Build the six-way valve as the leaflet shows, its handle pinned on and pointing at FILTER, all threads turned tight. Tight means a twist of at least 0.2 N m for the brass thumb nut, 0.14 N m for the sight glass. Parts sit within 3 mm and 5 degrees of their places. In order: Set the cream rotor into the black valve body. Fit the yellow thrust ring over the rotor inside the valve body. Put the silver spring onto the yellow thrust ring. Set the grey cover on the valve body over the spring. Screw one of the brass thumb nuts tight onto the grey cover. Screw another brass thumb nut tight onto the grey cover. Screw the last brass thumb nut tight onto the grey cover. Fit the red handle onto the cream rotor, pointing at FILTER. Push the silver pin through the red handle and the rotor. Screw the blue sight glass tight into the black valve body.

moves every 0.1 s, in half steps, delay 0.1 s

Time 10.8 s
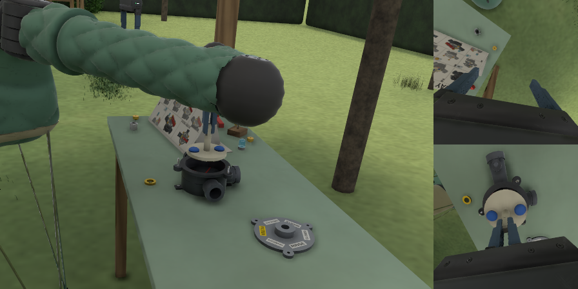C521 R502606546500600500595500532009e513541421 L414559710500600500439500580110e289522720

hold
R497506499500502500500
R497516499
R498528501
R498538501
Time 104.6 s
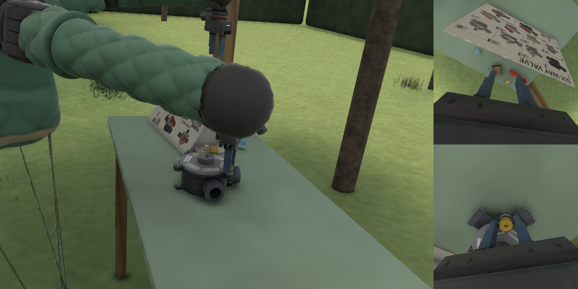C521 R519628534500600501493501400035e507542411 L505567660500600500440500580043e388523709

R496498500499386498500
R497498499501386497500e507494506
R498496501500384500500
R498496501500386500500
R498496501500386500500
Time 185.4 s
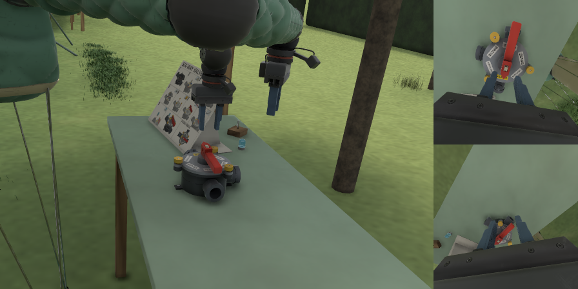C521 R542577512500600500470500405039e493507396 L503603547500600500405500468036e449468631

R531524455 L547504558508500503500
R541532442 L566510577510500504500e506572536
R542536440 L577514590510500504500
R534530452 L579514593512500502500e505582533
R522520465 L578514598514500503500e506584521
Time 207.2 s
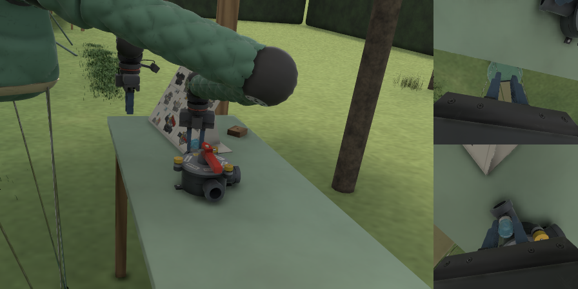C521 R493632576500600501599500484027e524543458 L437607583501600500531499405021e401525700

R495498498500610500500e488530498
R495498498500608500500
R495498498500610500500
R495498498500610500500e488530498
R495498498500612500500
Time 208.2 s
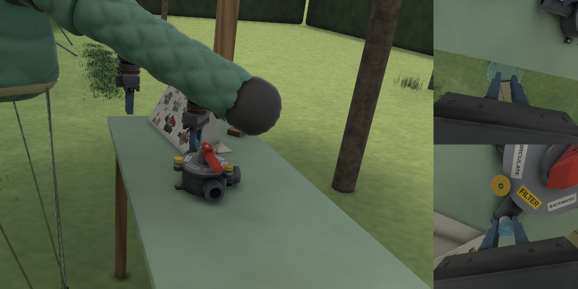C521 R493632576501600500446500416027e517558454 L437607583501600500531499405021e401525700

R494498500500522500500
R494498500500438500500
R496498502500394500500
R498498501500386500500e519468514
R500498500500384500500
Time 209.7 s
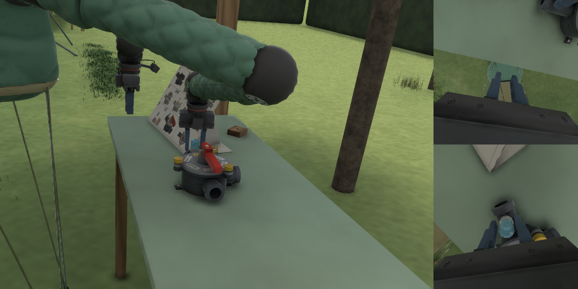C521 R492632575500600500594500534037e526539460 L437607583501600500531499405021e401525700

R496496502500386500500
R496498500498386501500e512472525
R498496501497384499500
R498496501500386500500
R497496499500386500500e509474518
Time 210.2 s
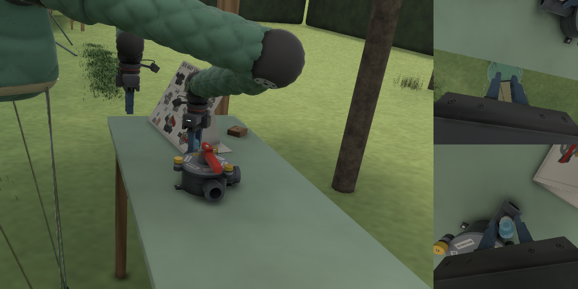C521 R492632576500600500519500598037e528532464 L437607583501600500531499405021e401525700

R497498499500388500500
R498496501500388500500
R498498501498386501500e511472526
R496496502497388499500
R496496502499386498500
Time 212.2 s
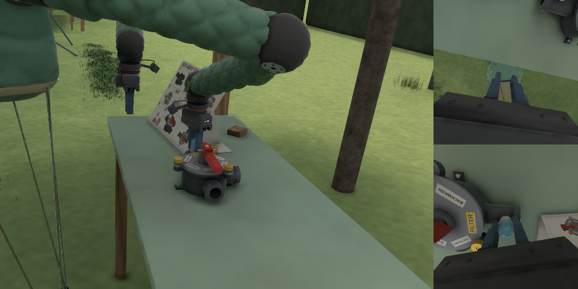C521 R492632576500600499459501591027e530528466 L437607583501600500531499405021e401525700

R496498500500614500500
R496498500500612500500e493528492
R496498500502612499500
R496498500502612499500
R495498498499616498500e491532495
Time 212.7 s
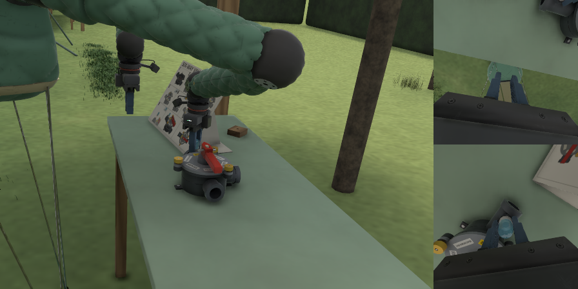C521 R492632576500600499556501583027e527535462 L437607583501600500531499405021e401525700

R495498498499614498500
R495498498502614499500
R495498498502614499500e490528491
R495498498499614498500
R495498498499614498500
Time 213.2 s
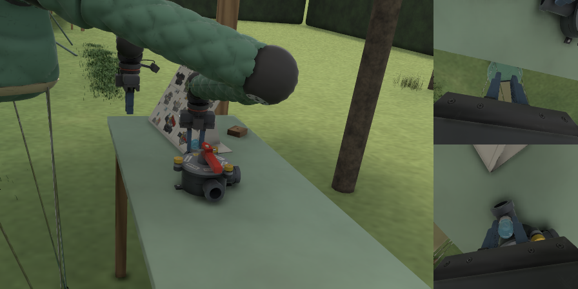C521 R493633576500600500600500495027e525542459 L437607583501600500531499405021e401525700

R495498498500614500500e490528496
R495498498500614500500
R495498498500614500500
R495498498500614500500
R495498498500614500500e489528500
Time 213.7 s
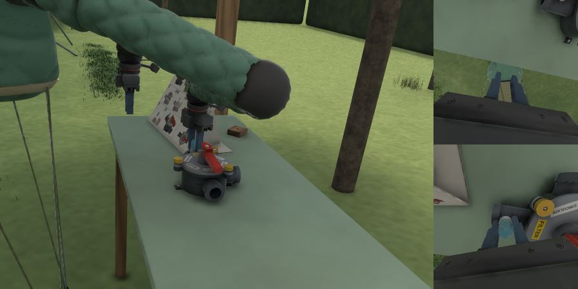C521 R493633576501600500548500412027e521550456 L437607583501600500531499405021e401525700

R493498499500614500500
R493498499500614500500
R493498499500614500500
R493498499500612500500e487532499
R493498499500598500510
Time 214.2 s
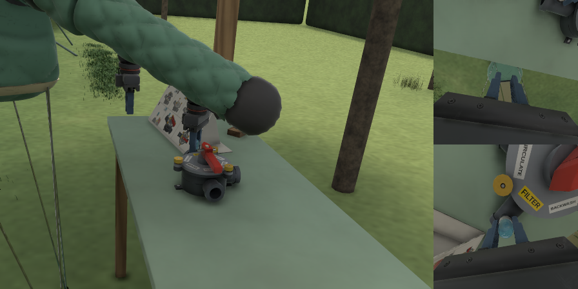C521 R493633576501600500450500413027e518557454 L437607583501600500531499405021e401525700

R494498500500524500500
R494498500500440500500
R496498500500394500500e516472513
R498496501500386500500
R499496503500386500500
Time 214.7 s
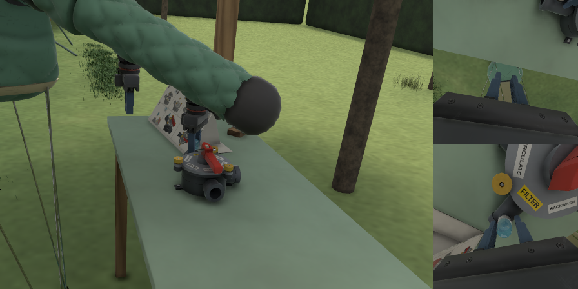C521 R492633575501600500489500401037e519554455 L437607583501600500531499405021e401525700

R498498501500384500500e518468517
R497496499500388500500
R497494499500386500500
R496496500498388501500
R496496502498384501500e515474520
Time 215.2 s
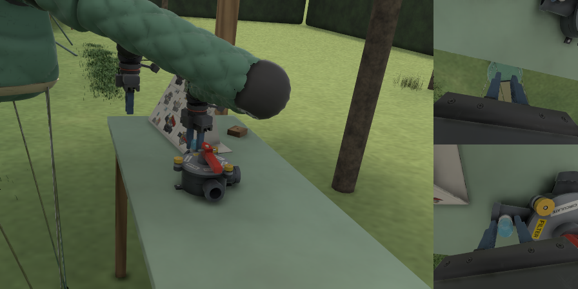C521 R492633575500600500580500439037e523547457 L437607583501600500531499405021e401525700

R496498502500386500500
R498498501500386500500e514470518
R497498499500388500500
R498496501500386500500
R497496499498386501500e513474521
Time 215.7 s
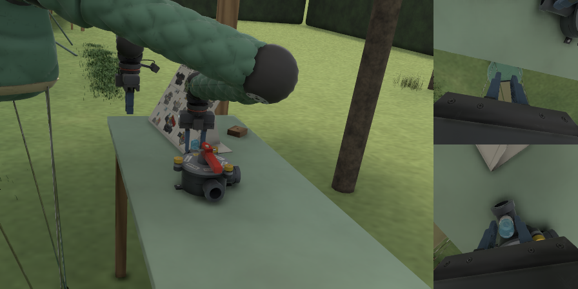C521 R492633575500600500593500537037e526539460 L437607583501600500531499405021e401525700

R496496502498388501500
R496496502500386500500
R497498499500388500500e510474520
R497496499500386500500
R497496499498386501500
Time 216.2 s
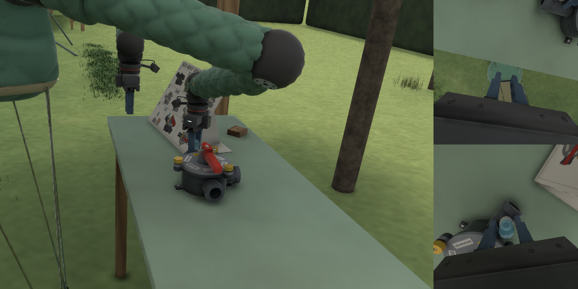C521 R492633575500600500517500599037e528532464 L437607583501600500531499405021e401525700

R496498502498384501500e511472528
R498496501500386500500
R498496501500388500500
R497498499498388501500e510472524
R498496501498386501500
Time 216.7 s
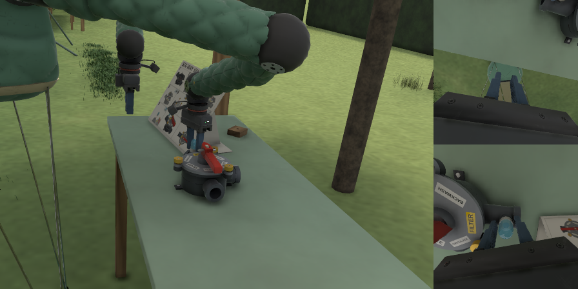C521 R492633575500600499424501565037e531524469 L437607583501600500531499405021e401525700

R497496499500386500500
R496498500500386500500e508470525
R496498500500392500500
R496496502499434498500
R497496499499474498500
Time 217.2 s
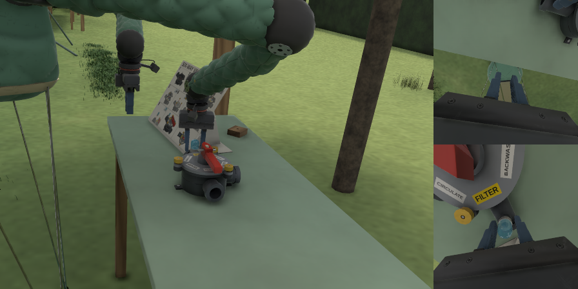C521 R492633575501600500402501481037e532517473 L437607583501600500531499405021e401525700

R498496501
hold
R498498501500508500482
R497498499500546500500
R496498500500588500500e497524493
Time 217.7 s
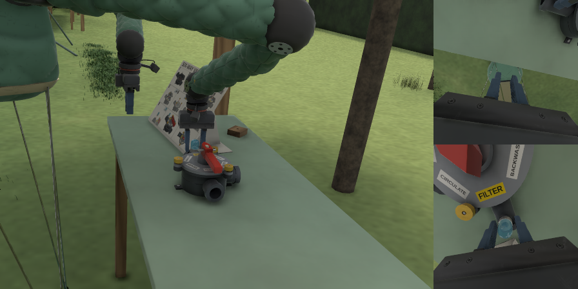C521 R492633575501600500400501490037e532518472 L437607583501600500531499405021e401525700

R496498500500612500500
R496498500502614499500
R496498500502614499500
R496498500502612499500e493532488
R496498500502614499500
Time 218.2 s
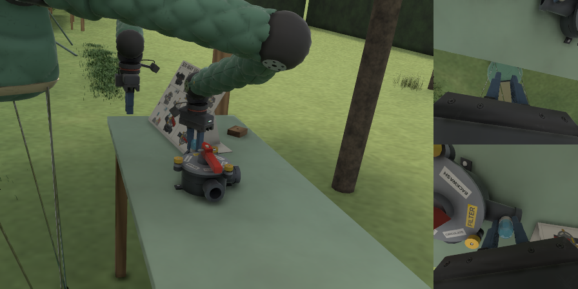C521 R492633575501600499440501580027e530526468 L437607583501600500531499405021e401525700

R496498500502612499500
R496498500502614499500e492534490
R496498500502614499500
R497498499502616499500
R497498499504612498500e490530487
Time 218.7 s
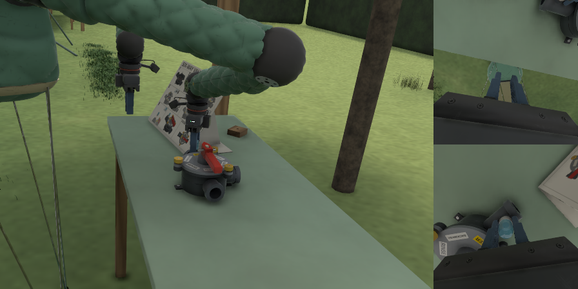C521 R492633576501600499537501593027e528534463 L437607583501600500531499405021e401525700

R497498499504612498500
R497498499502616499500
R497498497501614497500e491530493
R497498497501614497500
R497498497501616497500
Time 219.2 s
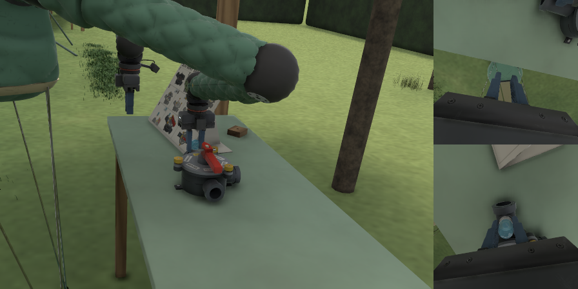C521 R493633576501600500599499516027e525541460 L437607583501600500531499405021e401525700

R495498498501612497500e490530496
R495498498501614497500
R495498498500616500500
R495498498500614500500e489530500
R495498498500614500500
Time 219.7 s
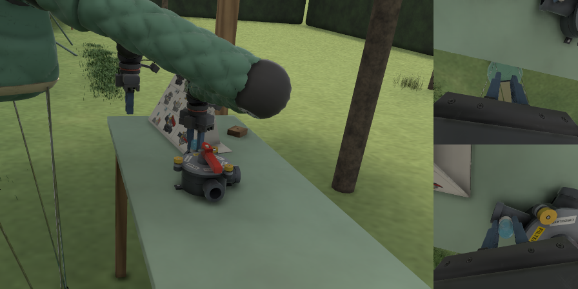C521 R493633576501600500565499424027e522549457 L437607583501600500531499405021e401525700

R495498498500614500500
R495498498502612499500e486532497
R493498499502616499500
R493498499502614499500
R493498499502614499500e486532497
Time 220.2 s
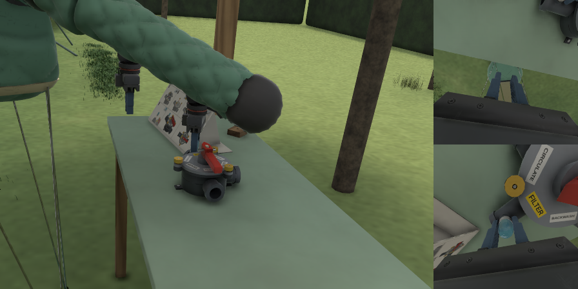C521 R493633576501600499468500405027e518557455 L437607583501600500531499405021e401525700

R493498499502596499510
R494498500500522500500
R496498500500440500500
R498496501500398500500e516470513
R498496501500390500500
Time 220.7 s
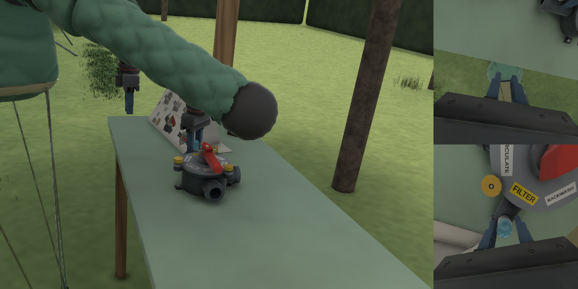C521 R492633575501600499468500405037e518557455 L437607583501600500531499405021e401525700

R499496503498388501500
R498498501498386501500e518472517
R498496501498388501500
R496496500498388501500
R496496500498388501500e513474516
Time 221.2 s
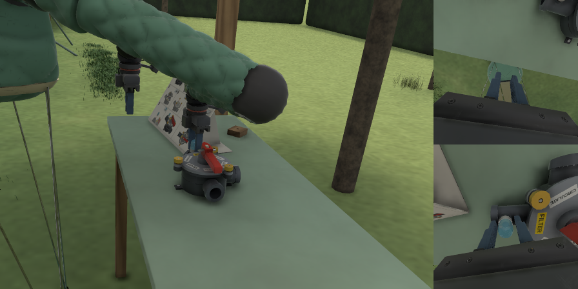C521 R492633575501600499564498424037e522549457 L437607583500600500531499405021e401525700

R496498500500390500500
R498496501500388500500
R498498501498386501500e514474518
R498496501498386501500
R498496501498386501500e514470518
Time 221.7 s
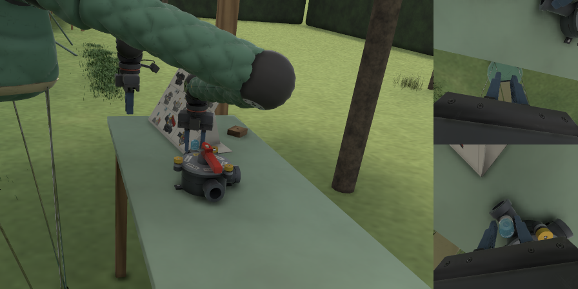C521 R492633576501600500599499514037e525542460 L437607583501600500531499405021e401525700

R496496500498390501500
R496496500498388501500e512474519
R497498499500386500500
R498496501500388500500e512470519
R497498499498388501500
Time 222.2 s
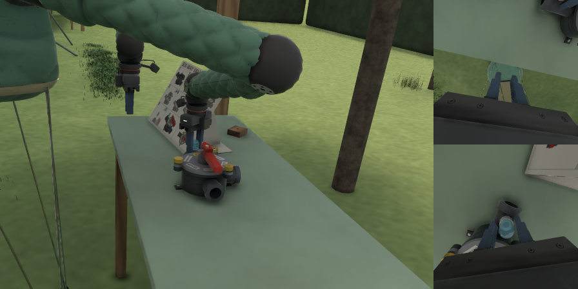C521 R492633575501600500541499591037e528534463 L437607583501600500531499405021e401525700

R496496502498388501500
R496498502498388501500e511472526
R496496502498388501500
R498496501498388501500
R497496499498386501500e510470524
